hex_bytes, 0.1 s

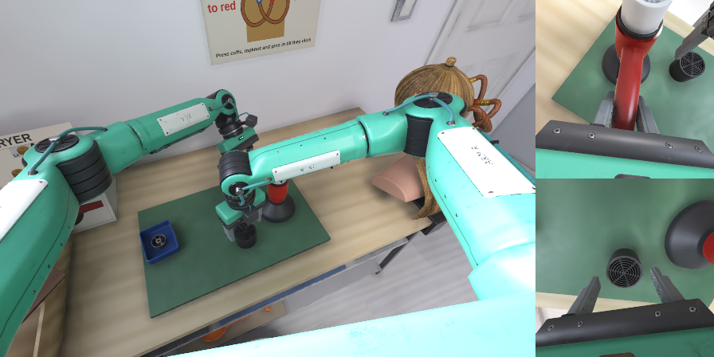R -61 577 327, 0 100 -1, 76 0 65, 78. L -45 553 504, 42 82 -40, -69 -1 -73, 31. Base. Head -9 49. Camera 660, 0 76 65, 100 0 0

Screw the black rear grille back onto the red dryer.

8008018458008008004B9800800800800800800FFF800800800800800
